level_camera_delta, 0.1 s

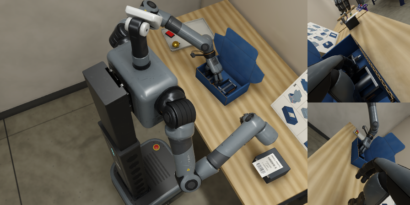R 377 1268 655, 12 99 11, -21 -9 97, 50, tips 17 14 124, 27 80 125, 6 80 125, -16 80 121. L 270 1398 1054, 0 100 -2, -58 1 81, 66, tips 17 -5 124, 27 -88 125, 6 -87 124, -14 -43 57. Base. Camera 2219, -4 84 54, 100 5 0

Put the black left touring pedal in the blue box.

R500500500500500500501t500500500i500500500m500500500r500500500 L500499500500500500474t500488500i500506500m500506499r500500500 B500500500
